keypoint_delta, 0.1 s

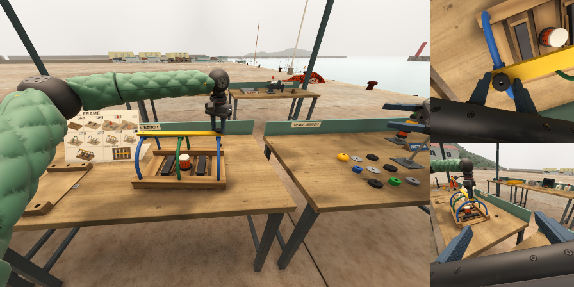R 610 178 480, -81 7 58, 54 -26 80, 110. L 12 293 606, 0 100 0, -84 0 55, 39. Base. Head -4 31. Camera 533, 0 52 85, 100 0 0

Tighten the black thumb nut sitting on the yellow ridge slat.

R500500500 L501499499490500472509501529 B500500500 E501500
